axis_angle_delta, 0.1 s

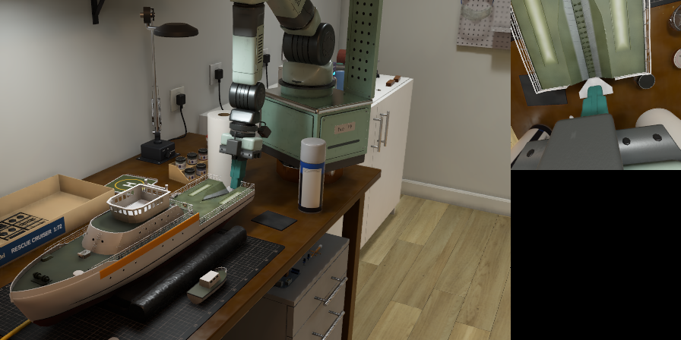R 325 94 72, 19 8 -98, 41 -91 0, 0. Camera 1101 1234 641, -55 -75 -36, -81 58 2

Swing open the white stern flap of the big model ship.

position: -0.4 -0.2 -0.8; rotation: -0.43 0.81 -0.40 0.1; gripper: 0.0
